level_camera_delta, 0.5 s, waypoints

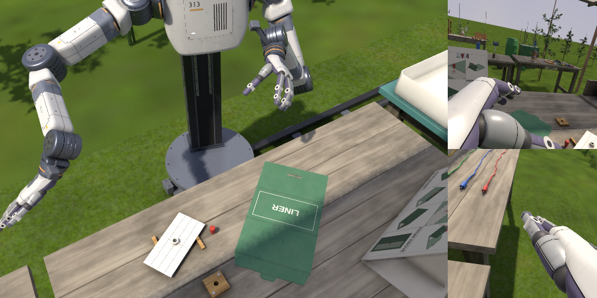R -477 860 524, 13 91 -40, -96 0 -29, 30, tips 56 104 74, 27 144 97, 4 153 103, -17 144 98, -39 121 87. L 102 677 806, -49 54 -68, -59 36 72, 94, tips 41 -2 125, 21 -110 122, 4 -113 125, -13 -109 121, -28 -104 102. Base. Camera 923, -1 74 67, 100 1 0

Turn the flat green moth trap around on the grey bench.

R500500500500500500501t500500500i500500500m500501498r500500500l499502497 L500500500500500500435t517400450i505467475m501461478r495466479l489482484 B500500500
